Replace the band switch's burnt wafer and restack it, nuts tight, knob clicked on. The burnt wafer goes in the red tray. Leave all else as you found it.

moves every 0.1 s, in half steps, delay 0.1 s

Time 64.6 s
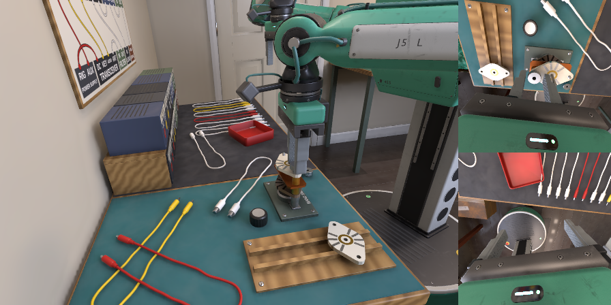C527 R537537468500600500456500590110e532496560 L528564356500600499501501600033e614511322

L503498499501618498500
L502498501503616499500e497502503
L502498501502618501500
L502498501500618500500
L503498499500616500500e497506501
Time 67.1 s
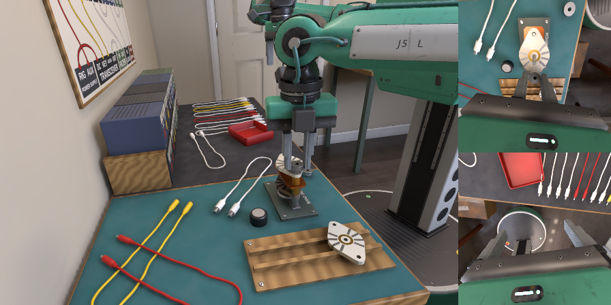C527 R537537468500600500456500590110e532495560 L528564356501600499600499508024e614512322

L502498501499382502500e497498503
L502498501499382502500
L502498501499382502500e494498504
L502498501499384502500
L500498500499384502500
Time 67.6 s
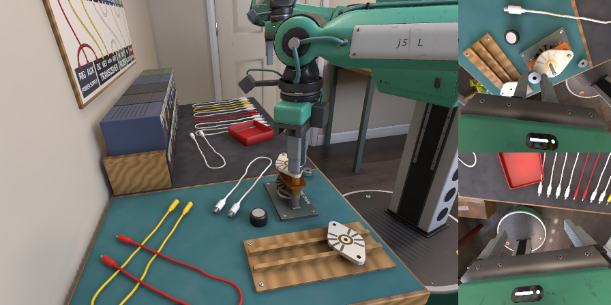C527 R537537468500600500456500590110e532496560 L528564356501600499542500591023e614511322

L500498500499384502500e494498504
L500498500497384501500
L500498500497384501500
L500498500497384501500e494496504
L500498500497384501500
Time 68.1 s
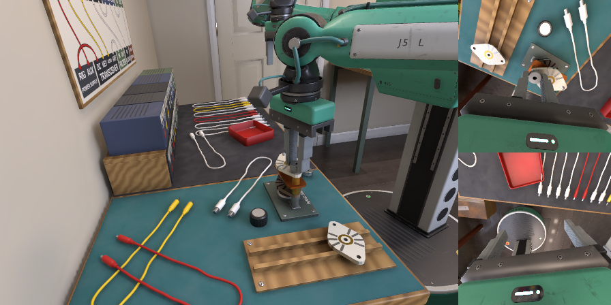C527 R537537468500600500456500590110e532496560 L528564356501600500444501583023e614511322

L501498498497384501500
L501498498497384501500e497494503
L501498498497384501500
L501498498498384499500
L503498499498382499500
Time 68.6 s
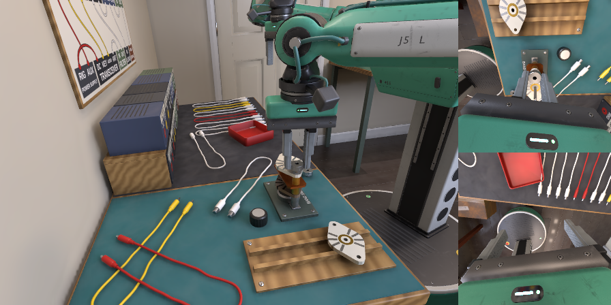C527 R537537468500600500456500590110e532496560 L528564356500600500400500493023e614509322

L503498499498384499500e497496503
L503498499498392499500
L503498499498430499500
hold
hold
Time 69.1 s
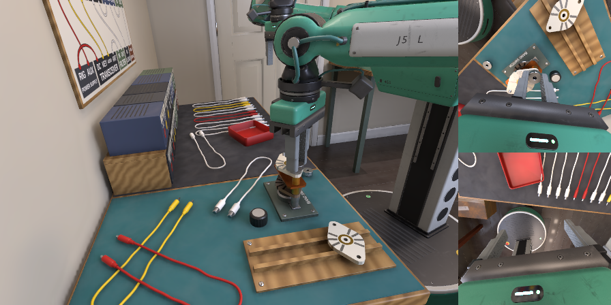C527 R537537468500600500456500590110e532496560 L528564356501600499438500421023e614509323

hold
L503498499500542500510
L503498499500586500500e497498503
L503498499500606500500
L502498501500608500500
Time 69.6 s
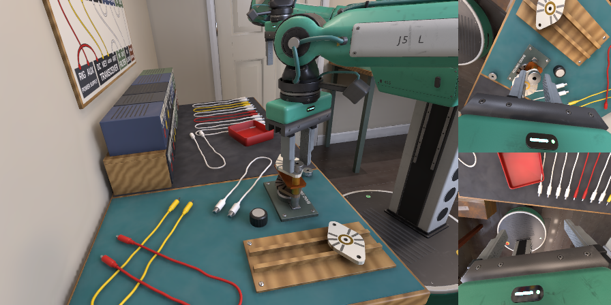C527 R537537468500600500456500590110e532496560 L528564356501600499413500450033e614509322

L502498501503608499500
L502500501501606498500e497502503
L502500501500606500500
L502496501500608500500
L504498500501608498500e497502503
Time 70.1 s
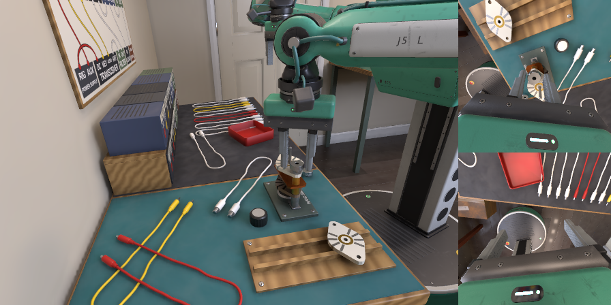C527 R537537468500600500456500590110e532496560 L528564356500600499410501543033e614509323

L503498499501608498500
L502498501502608501500
L502498501502608501500e495506502
L502498501500606500500
L502498501500606500500
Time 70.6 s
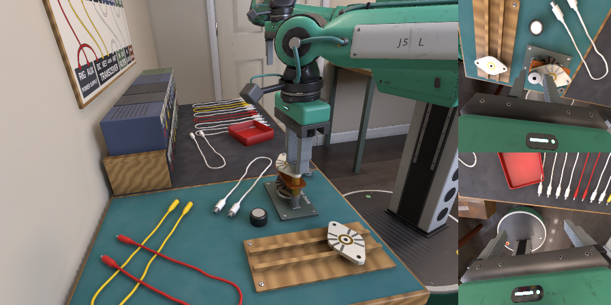C527 R537537468500600500456500590110e532496560 L528563356500600499484501599033e614511322

L502500501501606498500e499502502
L503498499501608498500
L503498499500608500500
L502498501500608500500e497500503
L502498501500608500500
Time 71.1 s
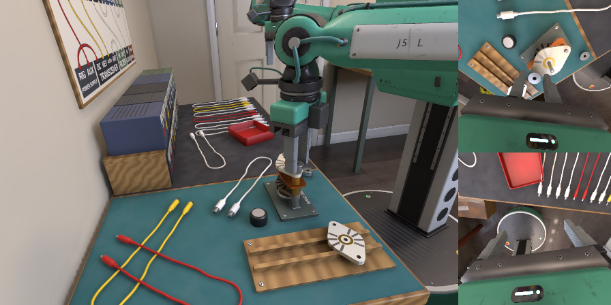C527 R537537468500600500456500590110e532496560 L528564356501600499572500570033e614511322

L502498501501608498500
L503498499501608498500
L503498499500594500481e497502501
L502498501500520500500
L502498501499442502500
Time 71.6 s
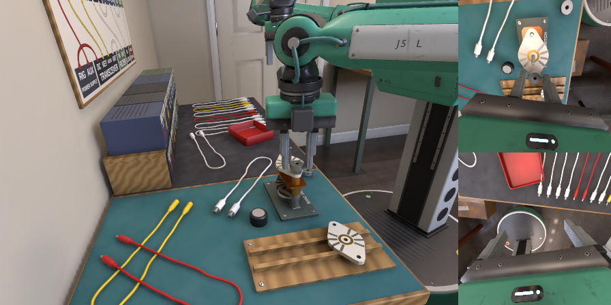C527 R537537468500600500456500590110e532495560 L528564356501600499599499489024e614512322

L502498501499400502500e497500503
L502498501499392502500
L502498501499392502500e497494503
L502498501499390502500
L502496501499390502500
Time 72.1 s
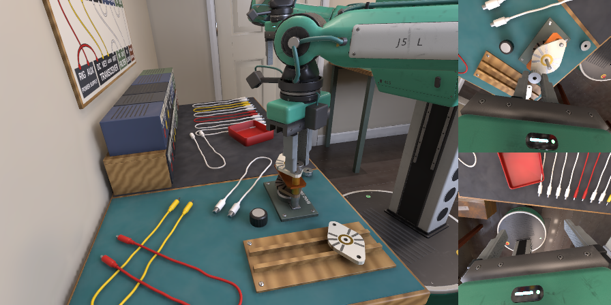C527 R537537468500600500456500590110e532496560 L528563356501600499572500570023e614511322

L502496501499390502500
L502496501499390502500e494496504
L502496501497390501500
L502496501497392501500
L502496501497390501500e494496504
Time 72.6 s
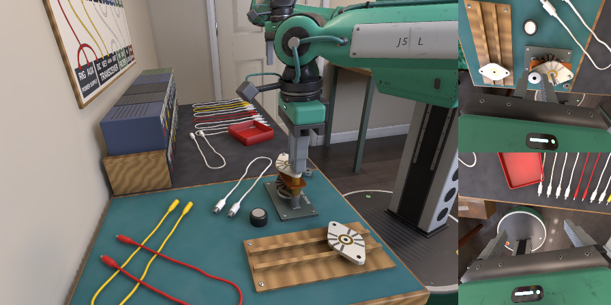C527 R537537468500600500456500590110e532496560 L528563356501600499482501598023e614510322

L502496501497392501500
L502496501497392501500
L502494501497390501500e497496503
L502494501497390501500
L502496501499390502500
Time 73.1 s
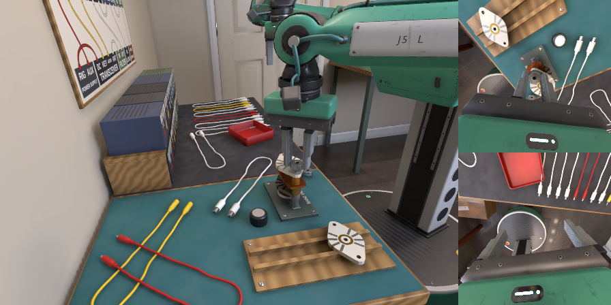C527 R537537468500600500456500590110e532496560 L528563356501600499408501540023e614510323

L503500499500398500500e497498503
L503498499500434500500
hold
hold
L503498499
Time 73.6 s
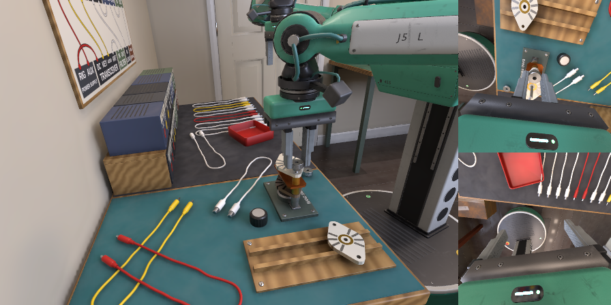C527 R537537468500600500456500590110e532496560 L528563356501600499401501483023e614508323

L503496499
L505478498
L517460496
L549458488
L584474477
L594512473500498500500
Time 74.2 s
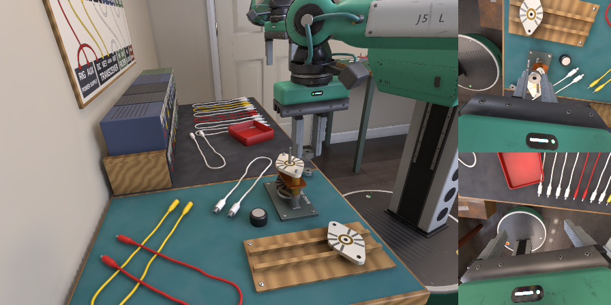C527 R537537469500600500456500590110e532496560 L534556355501600499401500483023e618506320

L583548474
L552586485e540534478
L520602493
L504604500
L502596501
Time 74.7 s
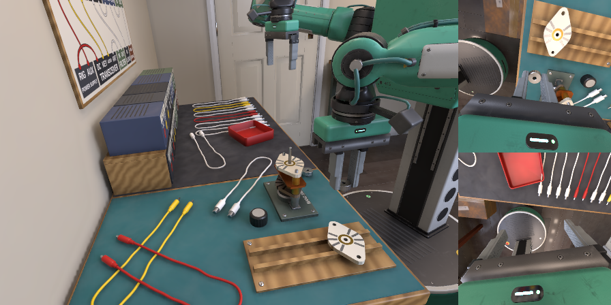C527 R537537468500600500456500590110e532496560 L548574350501600499402501482023e632512312

L504566502
L504540500
L502514501
hold
hold
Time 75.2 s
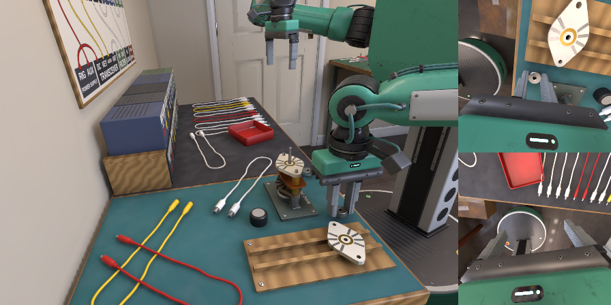C527 R537537468500600500456500590110e532496560 L548587350501600499402501482023e632520312

L502498501
hold
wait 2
L502498501500500500512
hold
hold
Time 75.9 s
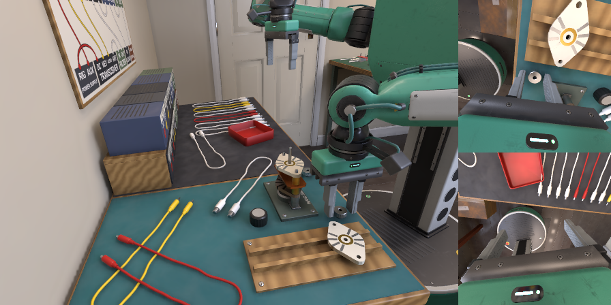C527 R537537468500600500456500590110e532496560 L548587350501600499402501482035e632520312

L500482500
L500462500500500500506
L502428501
L501402503500500500507
L496386505e497450503
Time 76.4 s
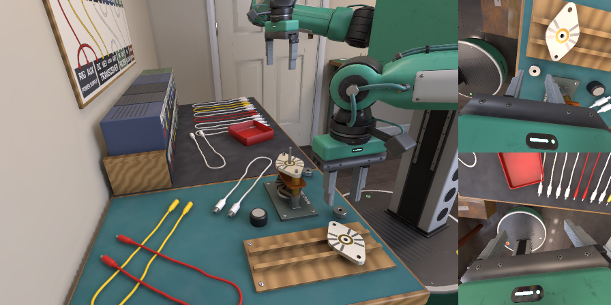C527 R537537468500600500456500590110e532496560 L548577350501600499402501482048e632517312

L492388509500500500509e488450508
L468406524e462454523
L442428540500500500507
L420460555
L413486561500500500504
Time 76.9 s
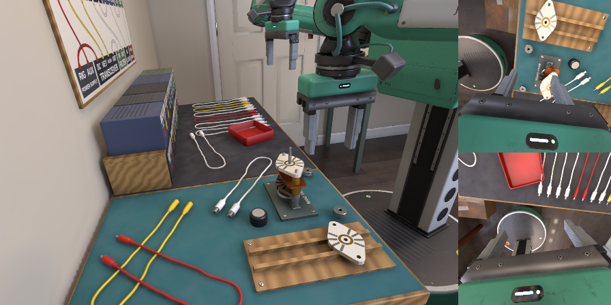C527 R537537468500600500456500590110e532497560 L540553356501600499402501482064e625505316

L431530549
L460570529
L485580511e483538510
L497564503e495528502
L502536501
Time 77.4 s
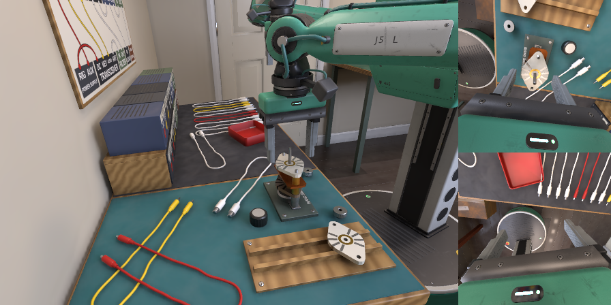C527 R537537468500600500456500590110e532496560 L526565365501600499402501482068e610510326

L503516499
hold
hold
L503496499499500502493
L502496501501500503480
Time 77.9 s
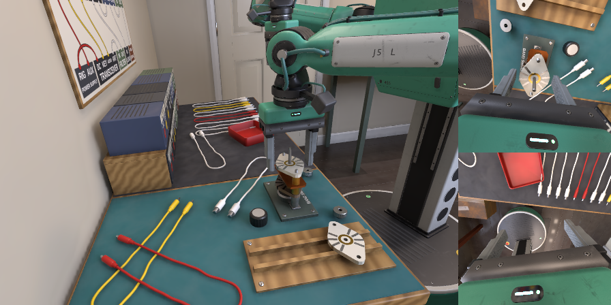C527 R537537468500600500456500590110e532496560 L526568365501600499402501482068e610512326

hold
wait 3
L503498499500500500490
L503492499
L502476501
L502456501
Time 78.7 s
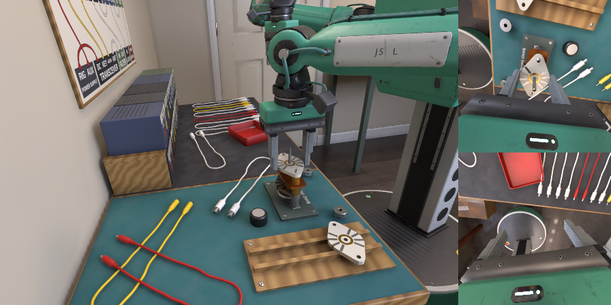C527 R537537468500600500456500590110e532496560 L526568365500600499402500482055e611512325

L502426501
L501406498
L493410482e495454511
L484438461
L478492439
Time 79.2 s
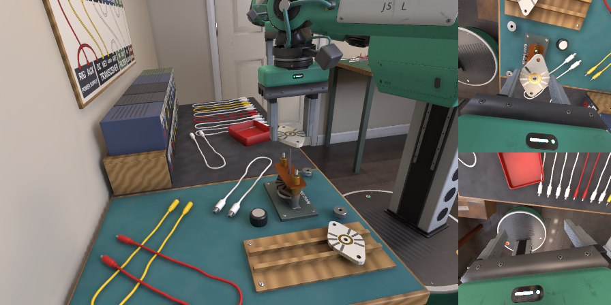C527 R537537468500600500456500590110e532496560 L526550364500600499402500482055e610503326

L472542427
L471570420498500499500
L470568422
L470568422
L472568423
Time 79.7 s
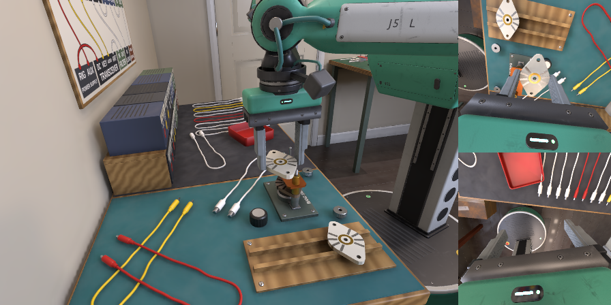C527 R537537468500600500456500590110e532496560 L518559345501600499402501482055e609508327

L472568423
L471568425e471534527
L476570438e472534530
L484568456e470536529
L493554480
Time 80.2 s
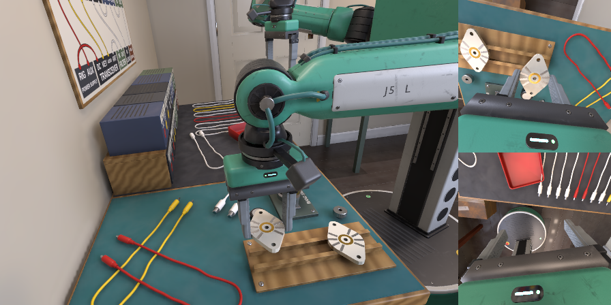C527 R537537468500600500456500590110e532496560 L511577326501600499402501482055e603517332

L499530493
L503512499
hold
hold
L504498502500500500512
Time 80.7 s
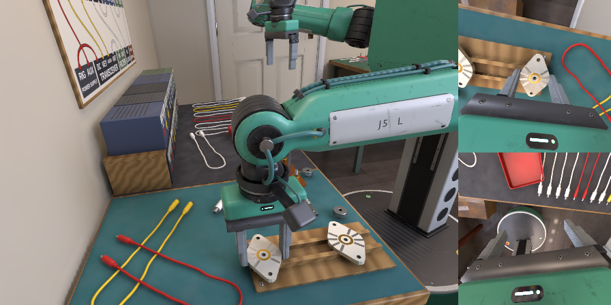C527 R537537468500600500456500590110e532496560 L510585323501600499402500482055e602522333

hold
hold
L502498501
L502494501
L502478501
L502454501500500500494
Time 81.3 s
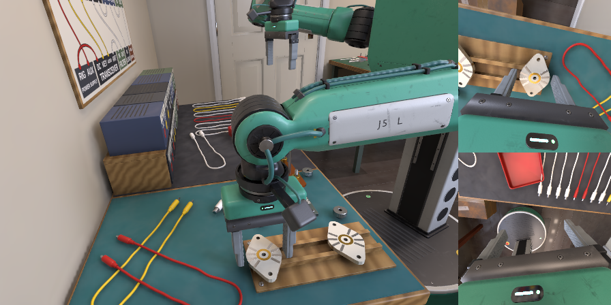C527 R537537468500600500456500590110e532496560 L510585323501600499402501482067e602521333

L502424505
L504400510500500500493
L511390526e505444498
L516400544500500500494e509446495
L522416566
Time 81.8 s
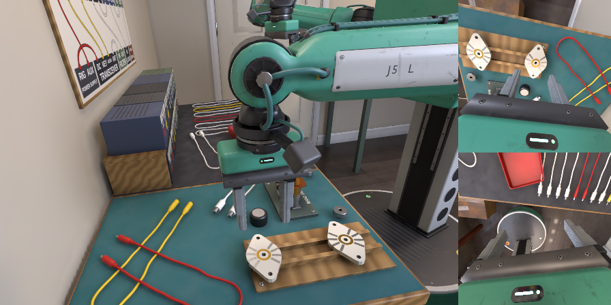C527 R537537468500600500456500590110e532496560 L510566326501600499402501482054e603512332

L528436583500500500495
L533462596
L536478604503500499495
L535492608e502492501
L535500608502500501494
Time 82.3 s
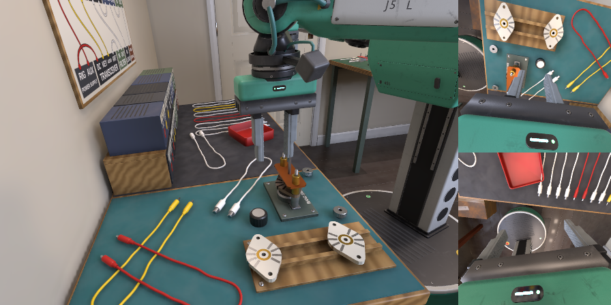C527 R537537468500600500456500590110e532496560 L517551348501600498402500483038e607505329

L534516604500500500500
L533534596501500498496
L524566567
L515590537
L508584512
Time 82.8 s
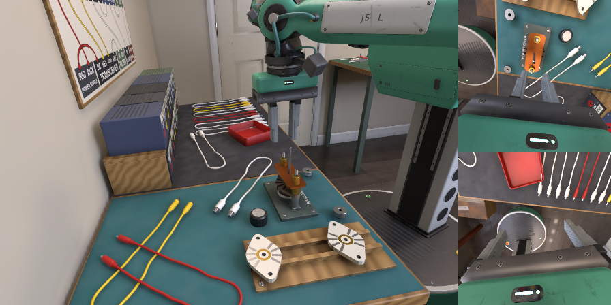C527 R537537469500600500456500590110e532496560 L524558372501600498402501483028e606507330

L503560503e497526501
L503528499
hold
hold
hold
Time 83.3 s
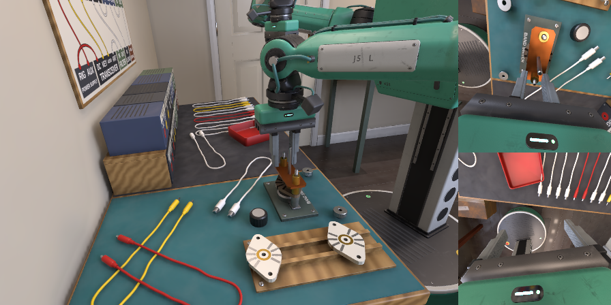C527 R537537468500600500456500590110e532497560 L525572374501600499402501483028e606513329

L503500499500500500480
hold
hold
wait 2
L502496501
L502492501
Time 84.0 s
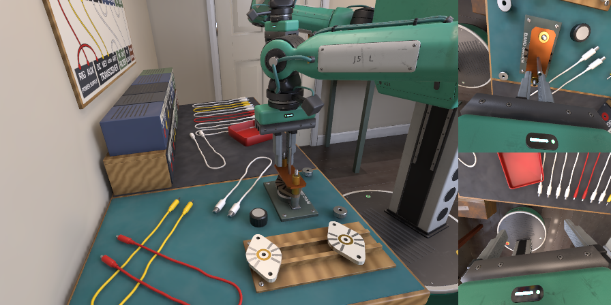C527 R537537468500600500456500590110e532497560 L525572374501600499402501483014e606513329

L502476501
L503458499
L502428501
L507408503
L535412510
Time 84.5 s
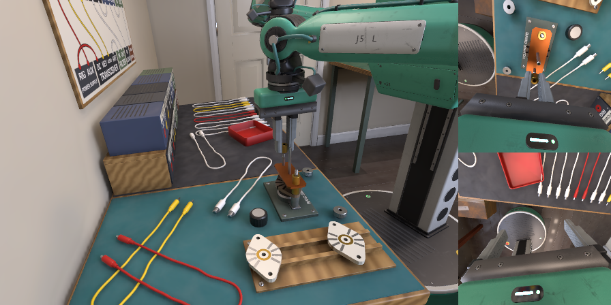C527 R537537468500600500456500590110e532497560 L525561374501600499402501483014e606509330

L563436516e532468476
L581482519e540490467
L581528519e541512465
L555572513e525532476
L524594506
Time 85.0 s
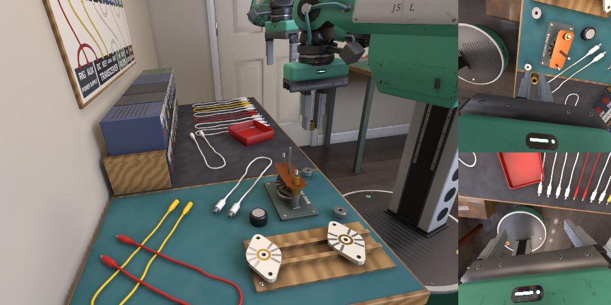C527 R537537468500600500456500590110e532496560 L541555378500600498402500483014e614504324

L506604500
L504606500
L504598500
L503586499
L503558499e499530502
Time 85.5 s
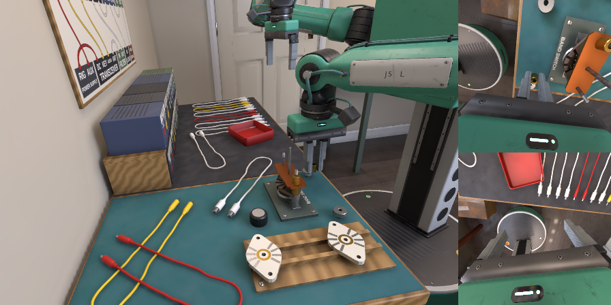C527 R537537468500600500456500590110e532496560 L543582378502600498402501483014e615517322

L503534499e499516502
Le500502500
L502504501
hold
hold
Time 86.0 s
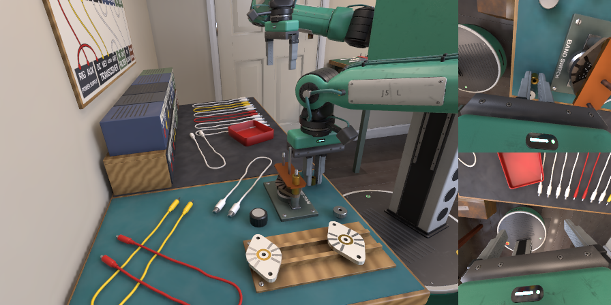C527 R537537468500600500456500590110e532496560 L543588378501600498402501483014e615521322

L503498499502500501511
hold
hold
L502498501
L502496501
L502478501
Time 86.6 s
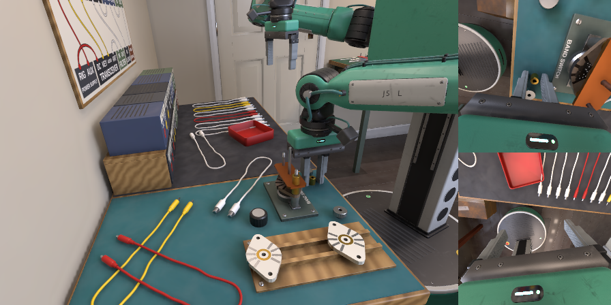C527 R537537468500600500456500590110e532496560 L543588378501600499402501483025e615521322

L502452501
L502420501
L500396500e497448503
L500384500
L499384497
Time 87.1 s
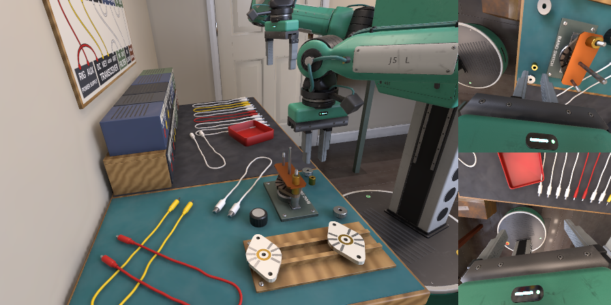C527 R537537468500600500456500590110e532496560 L542571378501600499402501483025e615514322

L490390483
L478402465498500499500
L461434438e497470507
L449470420e495486507
L448518413e494508504
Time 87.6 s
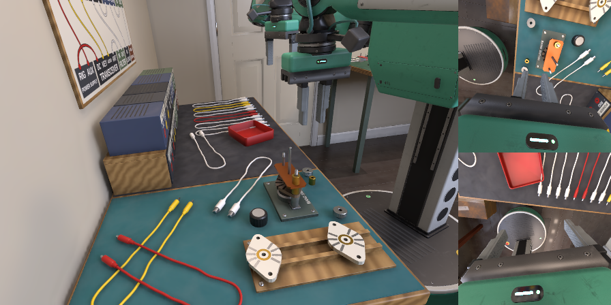C527 R537537468500600500456500590110e532496560 L536548369501600499402501483025e615502323

L456554425499500502503
L475588452
L492600479
L500588496
L502564501
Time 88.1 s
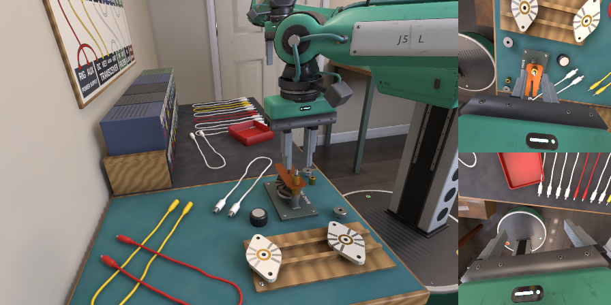C527 R537537468500600500456500590110e532496560 L528565356501600499402501483028e614510322

L502532501
L504510502
L503498499500500500500
hold
hold
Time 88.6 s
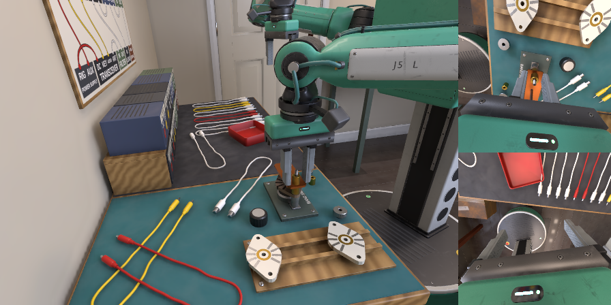C527 R537537468500600500456500590110e532496560 L528572356501600499402501483028e614514322

L501498503500500500493
L501498503502500501479
hold
hold
hold
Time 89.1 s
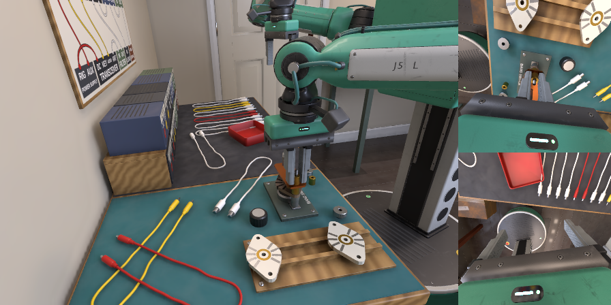C527 R537537468500600500456500590110e532496560 L528572356501600499402501483014e614515322

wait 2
L502492501
L502478501
L502458501e497478503
L502428501e496464505
L508406501e501456503
L535414504e519460491
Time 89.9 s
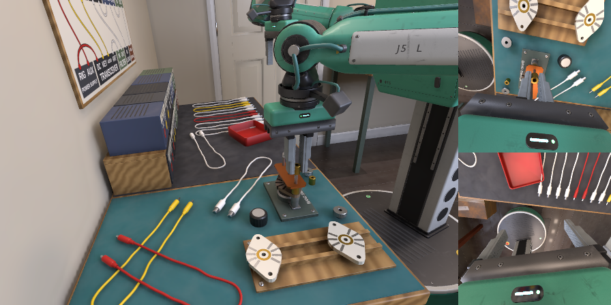C527 R537537468500600500456500590110e532496560 L528563356501600499402501483014e614510322

L565434506
L583484505
L584526503
L558570503
L526594500
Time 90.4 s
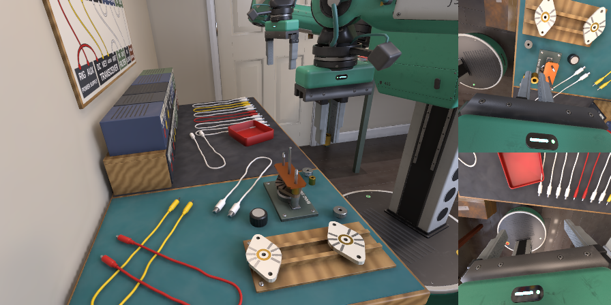C527 R537537468500600500456500590110e532496560 L543553357500600499402500483014e625505316

L506606500e499546497
L503606499498500499500e496544500
L504596500e497542501
L504586500e494542504
L502558501e494528504
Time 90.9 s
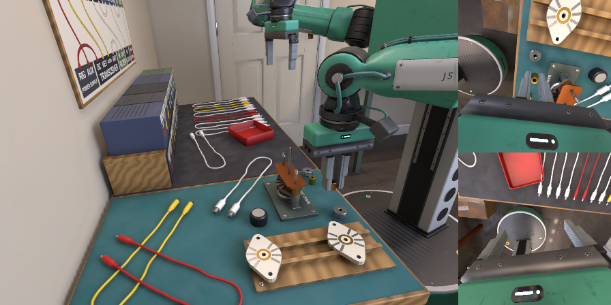C527 R537537468500600500456500590110e532496560 L546579357501600499402501483014e627517314

L502532501
L502512501
hold
hold
hold
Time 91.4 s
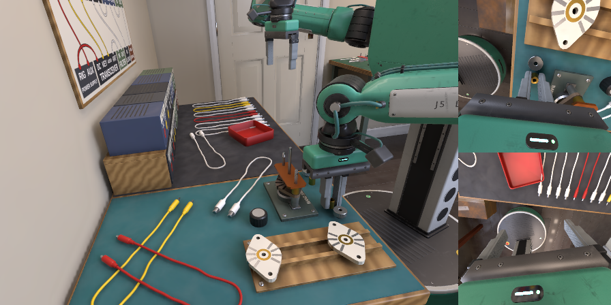C527 R537537468500600500456500590110e532496560 L546588357501600498402500483014e627521314

L502500501500500500512
hold
hold
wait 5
L502486501
L502466501
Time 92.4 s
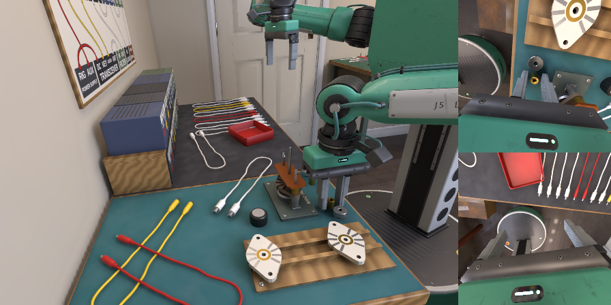C527 R537537468500600500456500590110e532496560 L546588357501600498402501483026e627521314

L500438500500500500504
L500410500
L500390500500500500507e503450499
L502384501e496446505
L493384506500500500505e492448508
